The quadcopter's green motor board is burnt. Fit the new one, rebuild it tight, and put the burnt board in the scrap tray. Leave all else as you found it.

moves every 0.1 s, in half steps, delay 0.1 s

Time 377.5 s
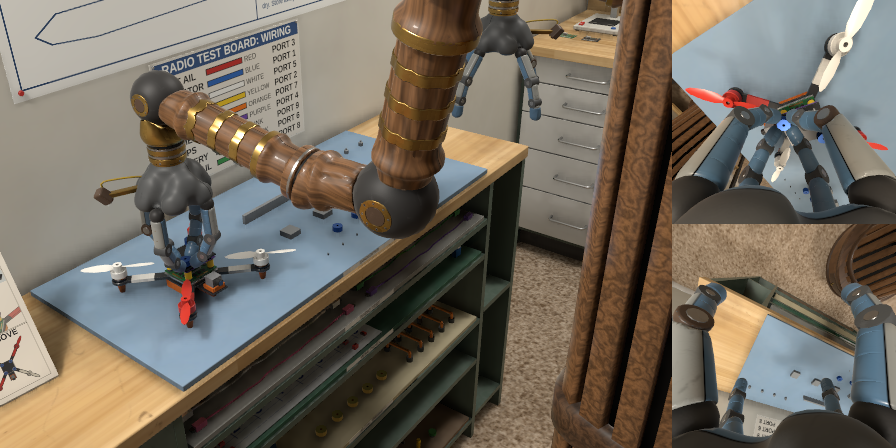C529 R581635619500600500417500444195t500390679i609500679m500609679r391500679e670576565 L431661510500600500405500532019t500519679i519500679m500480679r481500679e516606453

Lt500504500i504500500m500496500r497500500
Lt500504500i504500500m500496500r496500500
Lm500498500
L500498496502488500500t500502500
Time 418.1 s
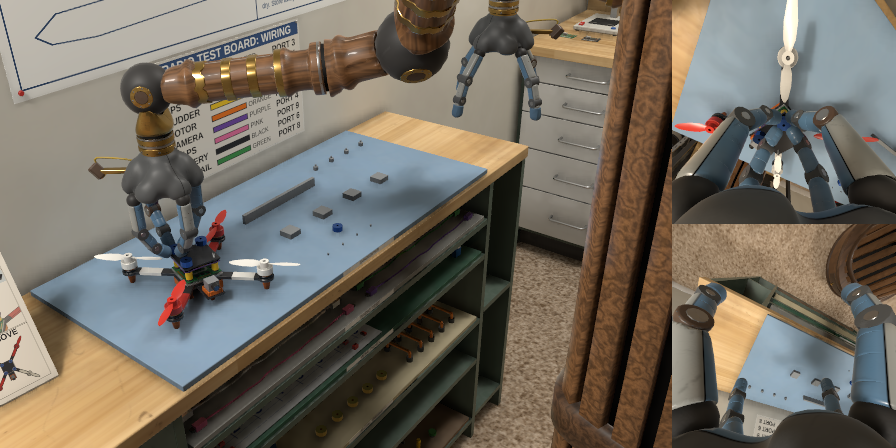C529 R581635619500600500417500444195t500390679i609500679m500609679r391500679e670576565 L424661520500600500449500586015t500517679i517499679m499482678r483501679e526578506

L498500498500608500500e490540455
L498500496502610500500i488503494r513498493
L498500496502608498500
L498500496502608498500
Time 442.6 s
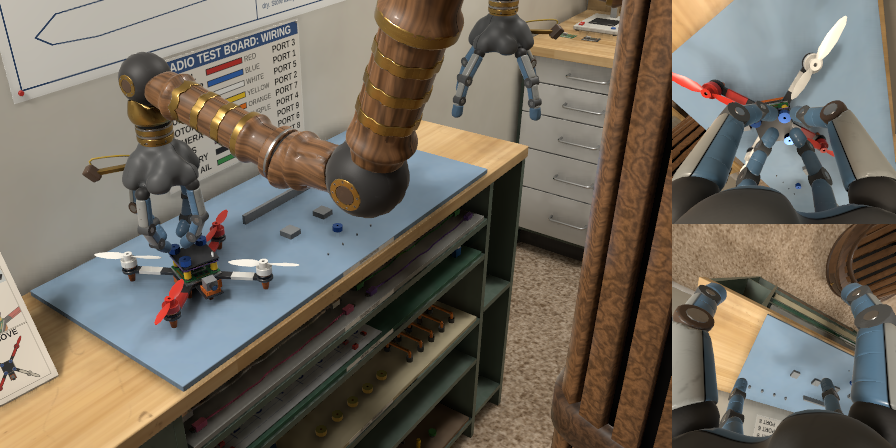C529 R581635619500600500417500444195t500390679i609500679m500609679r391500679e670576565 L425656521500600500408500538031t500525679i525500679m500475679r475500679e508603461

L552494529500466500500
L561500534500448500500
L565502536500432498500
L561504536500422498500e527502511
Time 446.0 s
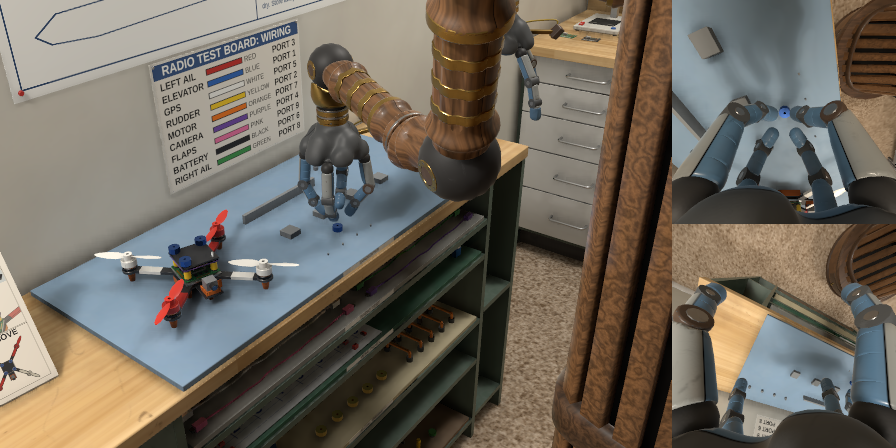C529 R581635619500600500417500444195t500390679i609500679m500609679r391500679e670576565 L495670564500600500598500478031t500525679i525500679m500475679r475500679e538602469

L500534496t500497500i497500500m500504500r503500500
L500524496t500495500i494500500m500506500r505500500
L500514498t500495500r505500500
Lt500495500i494500500m500506500r506500500
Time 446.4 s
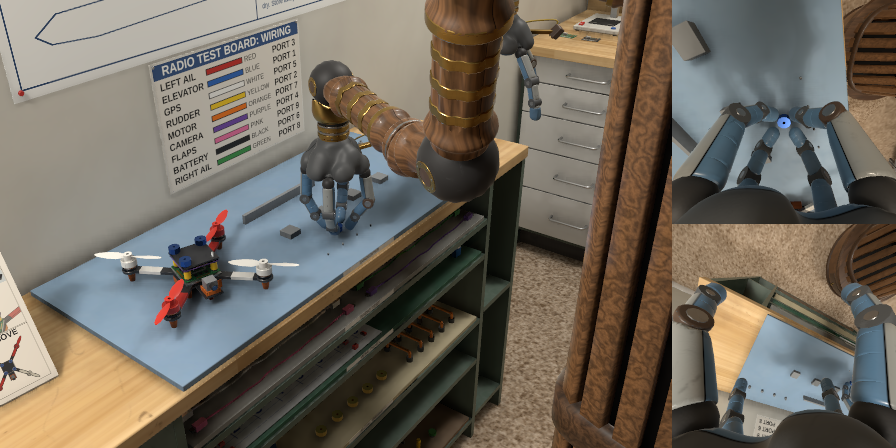C529 R581635619500600500417500444195t500390679i609500679m500609679r391500679e670576565 L495676563500600499598500478026t500523679i523500679m500478679r477500679e538602468

L498500498t500495500i494500500m500506500r506500500
Lt500495500i494500500m500506500r506500500
Lt500499500i497500499m500503499r502500499
Lt500496497i493500496m500507496r507500496
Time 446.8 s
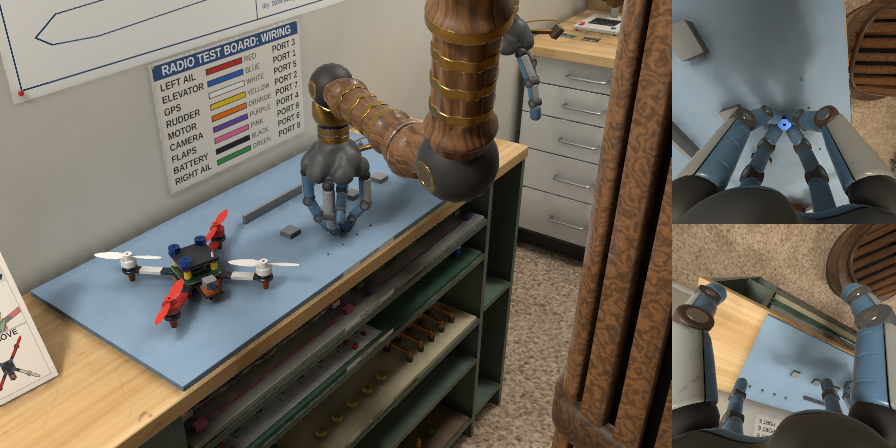C529 R581635619500600500417500444195t500390679i609500679m500609679r391500679e670576565 L495677564500600500598500478016t500518680i517500681m500483681r482500680e538602468

Lt500493495i489500493m500512493r511500493
Lt500491495i487500492m500514492r513500493
hold
hold
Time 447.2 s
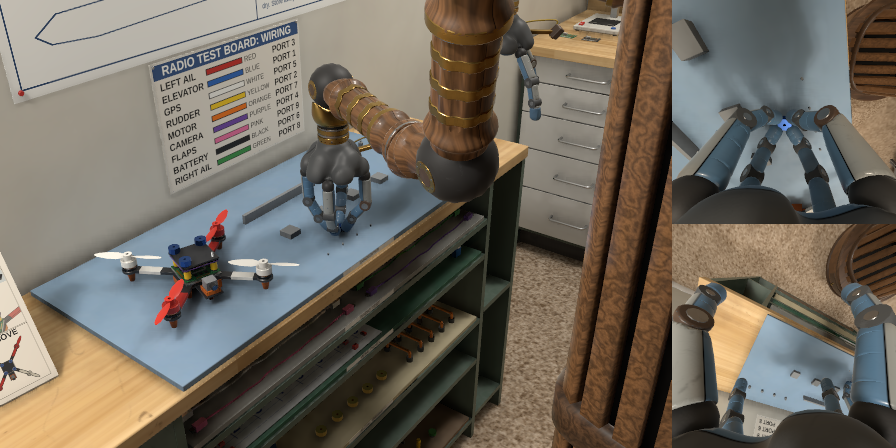C529 R581635619500600500417500444195t500390679i609500679m500609679r391500679e670576565 L495677564500600500598500478014t500518679i516500679m500484679r482501679e538602468

L500496496
L500492498m500512493
L500486498
L500480498
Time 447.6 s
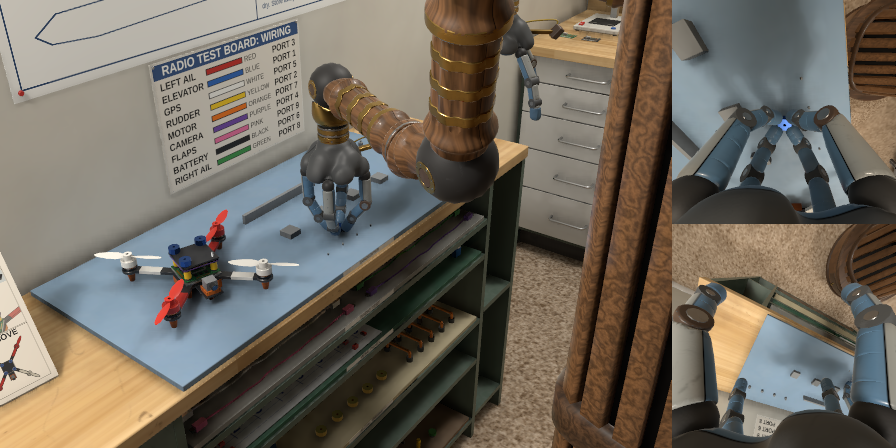C529 R581635619500600500417500444195t500390679i609500679m500609679r391500679e670576565 L495676564500600500598500478014t500518679i516500679m500484679r482501679e538602468

L500474496500498500500
L498466496500492500500
L487464487500480500500
L476468478500466500500
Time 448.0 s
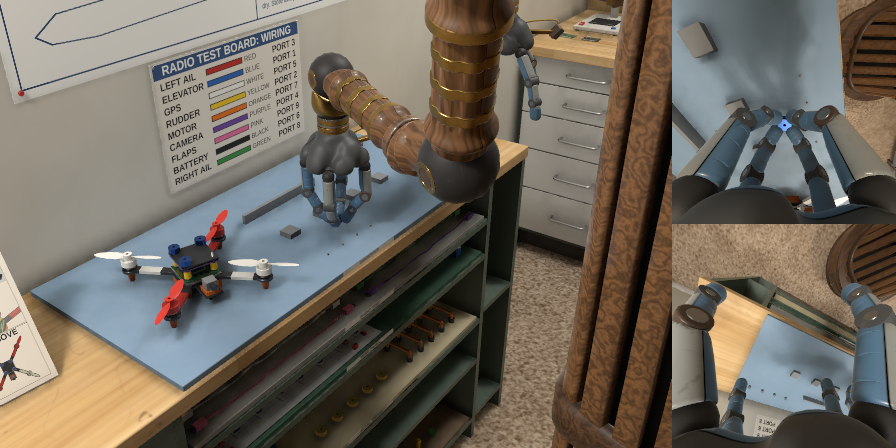C529 R581635619500600500417500444195t500390679i609500679m500609679r391500679e670576565 L495671563500600500598500481014t500518679i516500679m500484679r482501679e538602468

L465476467500446498500
L456482458500430498500
L448484453500414500500e504500496
L446486453498404500500e508498503
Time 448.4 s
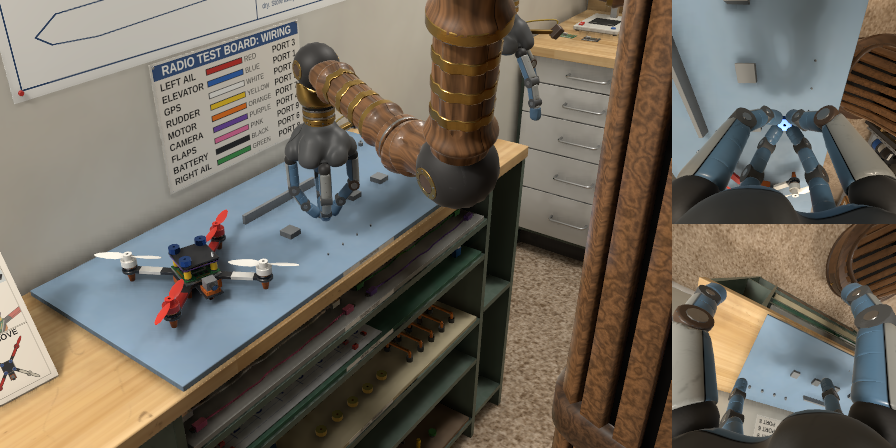C529 R581635619500600500417500444195t500390679i609500679m500609679r391500679e670576565 L486665556501600501596499528014t500518679i516500679m500484679r482501679e538603465

L448486453498398500500e507498507
L446484451498396500500e507498507
L448484451500396500500i489501493r512499493e509496511
L448484451498396500500
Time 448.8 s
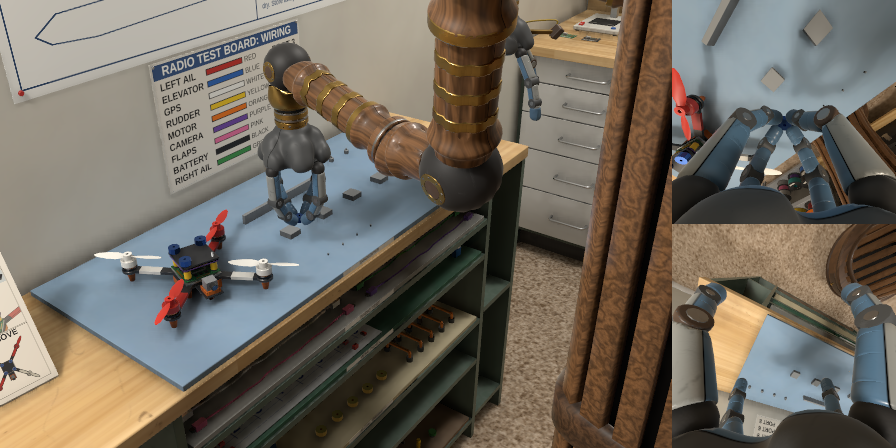C529 R581635619500600500417500444195t500390679i609500679m500609679r391500679e670576565 L474662546501600501549499587014t500518679i516500679m500484679r482501679e539603465

L448484453498396500500
L446484453498396500500
L446484453498398502500
L448486453498402502500e519474552
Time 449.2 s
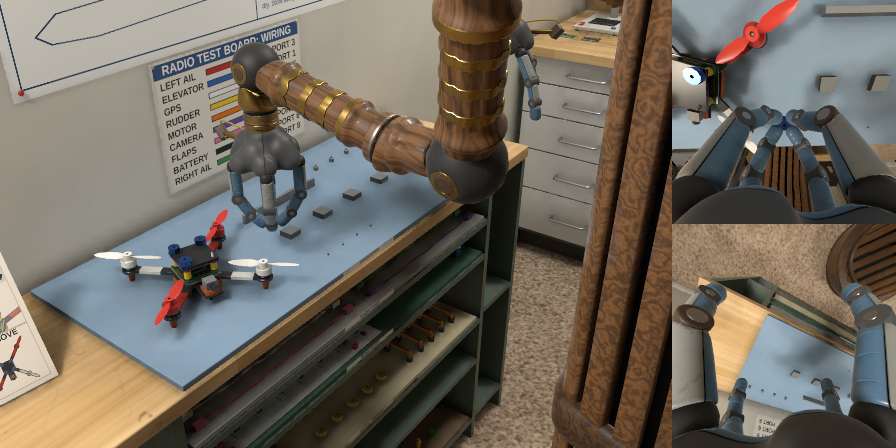C529 R581635619500600500417500444195t500390679i609500679m500609679r391500679e670576565 L464659537501600501481499598014t500518679i517500678m500484679r483500679e541602469

L452486455498412502500e529458577
L456488460498426500500e531442599
L465492469498442500500e525436601
L470494475498456502500e514440588
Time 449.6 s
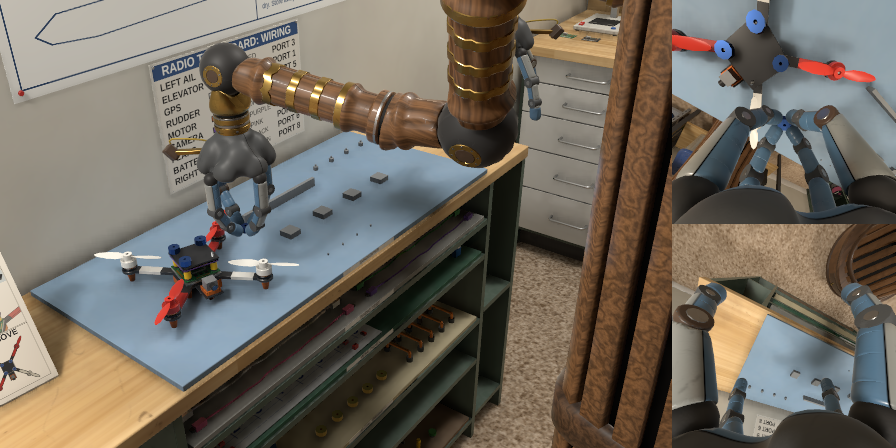C529 R581635619500600500417500444195t500390679i609500679m500609679r391500679e670576565 L452656527502600501421501561014t500518679i517500678m500484679r483500679e548590489

L478496480498474502500e506454563
L485496487498488502500e500472538
L493496493i489500495r512500494e498486518
Le499494506
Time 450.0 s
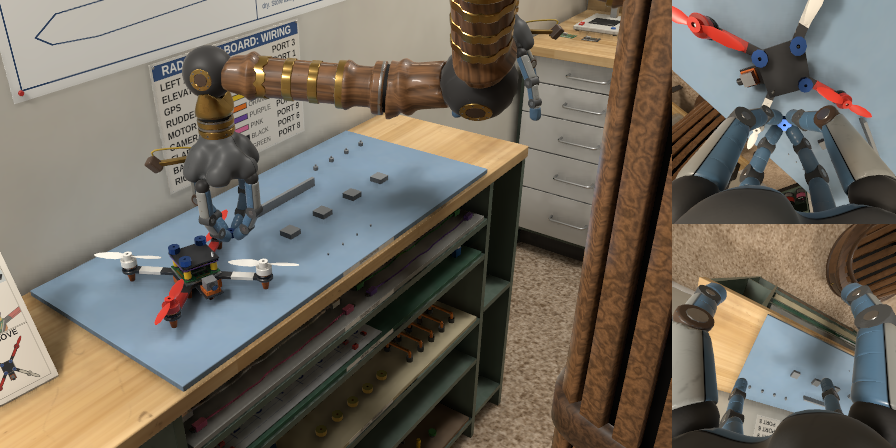C529 R581635619500600500417500444195t500390679i609500679m500609679r391500679e670576565 L449656524501600501411501546014t500518679i517500678m500484679r483500679e549584497

Le499492508
Le501486516
Le500482520
Le500484520
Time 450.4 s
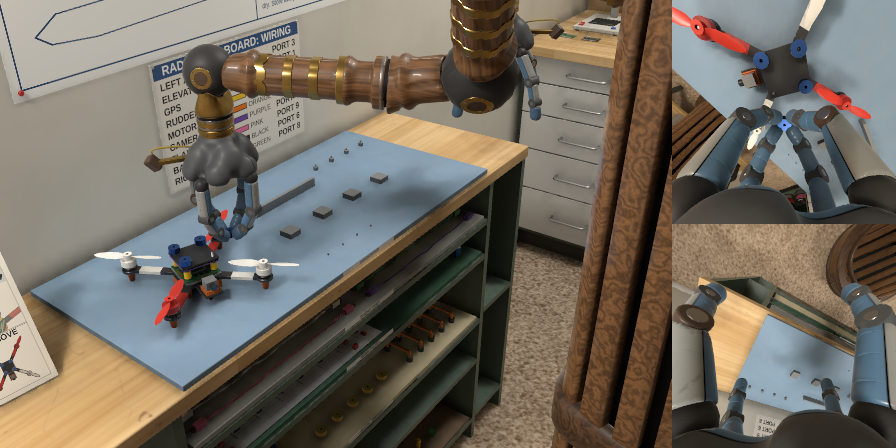C529 R581635619500600500417500444195t500390679i609500679m500609679r391500679e670576565 L448656524501600500411500546014t500518679i517500679m500484679r483500679e549581500

hold
hold
hold
hold
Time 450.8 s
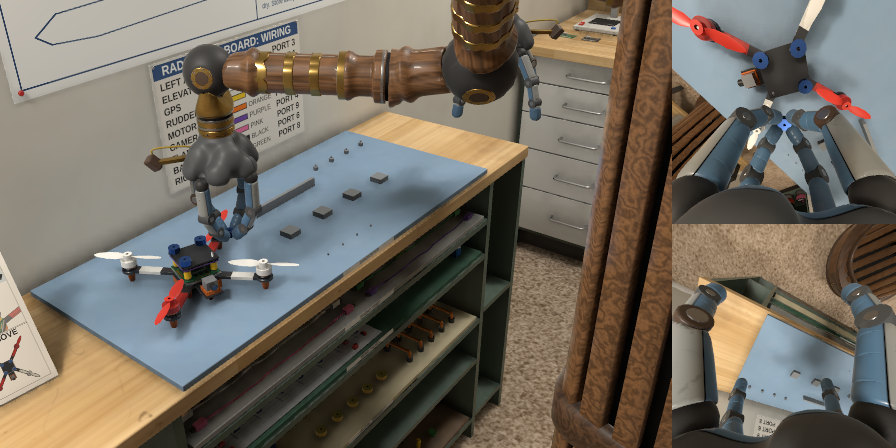C529 R581635619500600500417500444195t500390679i609500679m500609679r391500679e670576565 L448656524501600500411500546014t500518679i517500679m500484679r483500679e550580502

L493500491500486500500e496474526
L485500485500468500500e489448553
L478500478500454500500e479424576
L472504473500448500500e464410583
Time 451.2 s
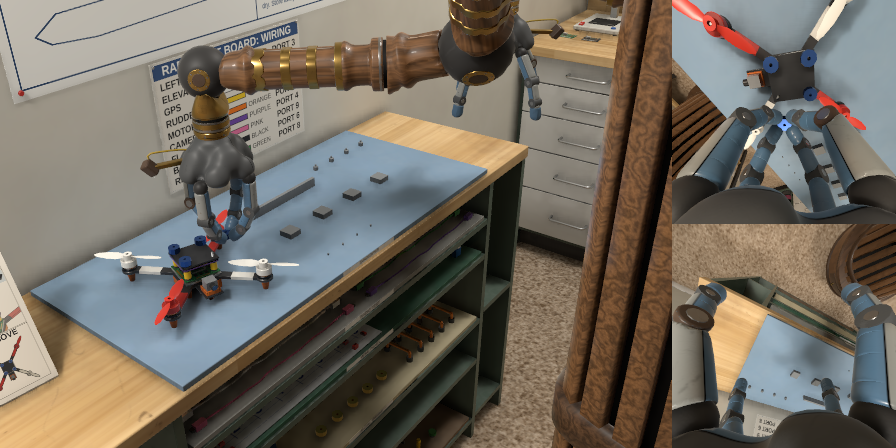C529 R581635619500600500417500444195t500390679i609500679m500609679r391500679e670576565 L446656522501600500405500531014t500518679i517500679m500484679r483500679e549575507

L474508474500458500500e458422566
L478512476498472502500e462446543
L488514483498486502500e474468524
L497512494e483480514
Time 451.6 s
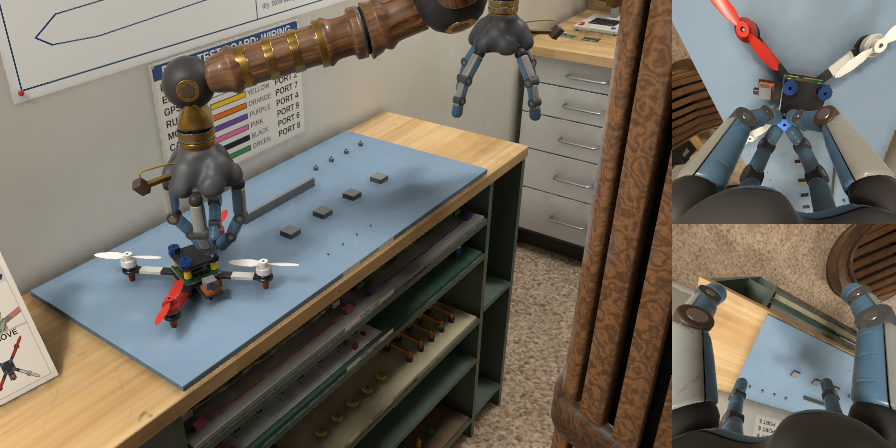C529 R581635619500600500417500444195t500390679i609500679m500609679r391500679e670576565 L441659517500600501400500504014t500518679i517500679m500484679r483500679e541559521

Lt500491495m499512494r512501494e489484511
L500502498e489484511
hold
hold
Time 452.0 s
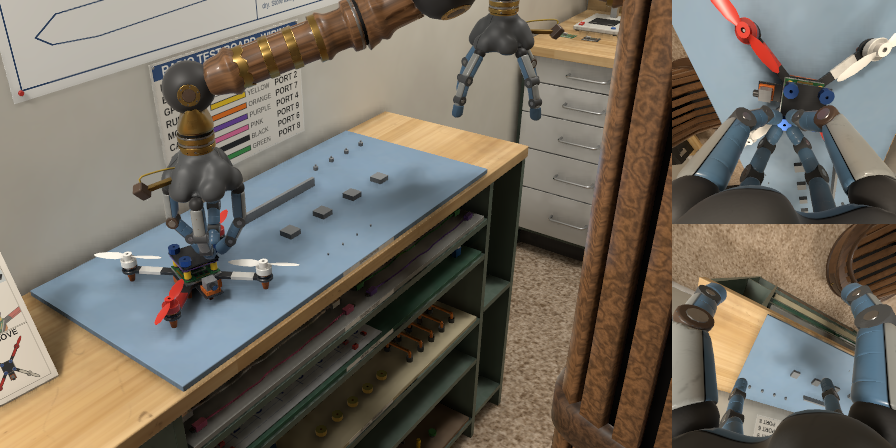C529 R581635619500600500417500444195t500390679i609500679m500609679r391500679e670576565 L441660517500600500400500504014t500517679i517500679m500484679r482501679e538554524

hold
hold
L500504498
L500506498500508500500
L500504496500546500500
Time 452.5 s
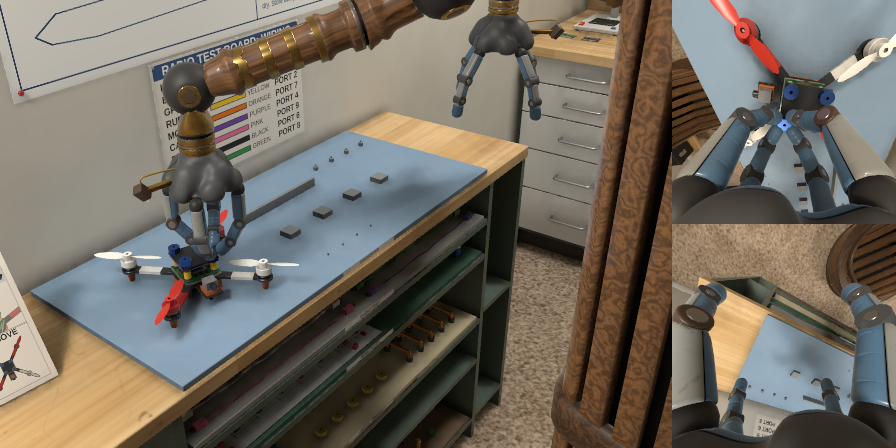C529 R581635619500600500417500444195t500390679i609500679m500609679r391500679e670576565 L441661517500600500400500504014t500517679i517500679m500484679r482501679e539555524

L498502496500586500500
L498502496502604500500
L498502496502608500500
L498502496500610500500
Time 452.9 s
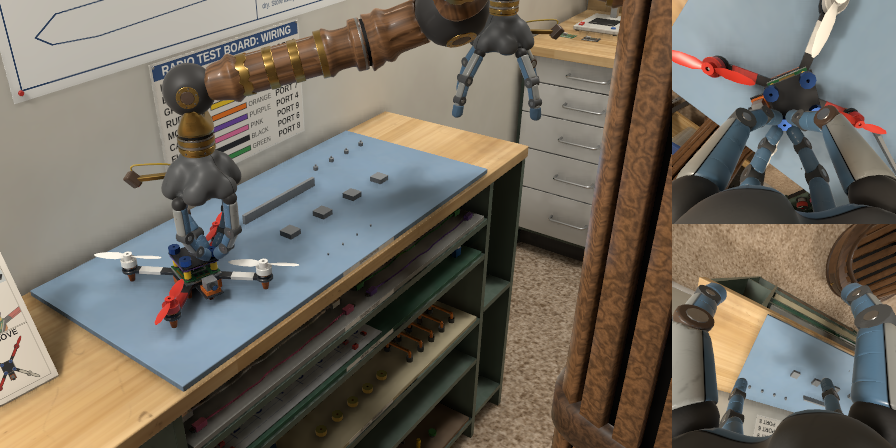C529 R581635619500600500417500444195t500390679i609500679m500609679r391500679e670576565 L441661517500600500422500563014t500517679i516499679m499484679r482501679e541563518

L498502496500610500500m501512493r512499493
L498502498502610500500
L498502498502610498500
L498502498502608498500
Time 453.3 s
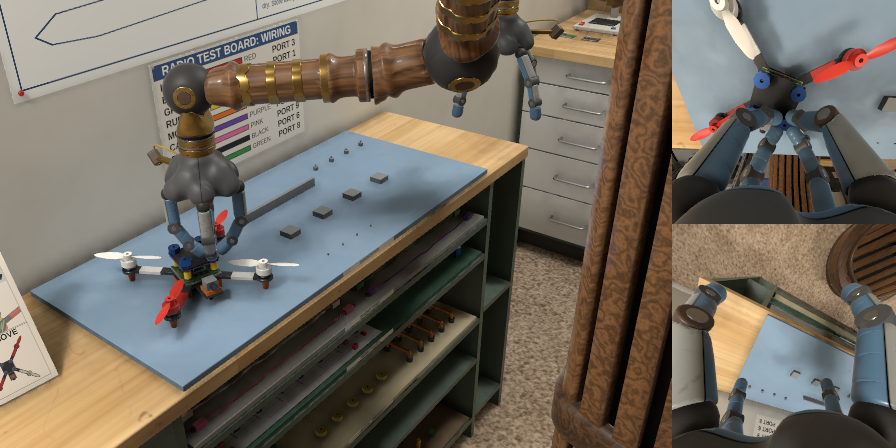C529 R581635619500600500417500444195t500390679i609500679m500609679r391500679e670576565 L441661517500600500494500600014t500517678i516499679m499484679r482501679e543577506

L498502498502608500500
L498502498502610500500
L498502498502610500500
L498502498502608498500
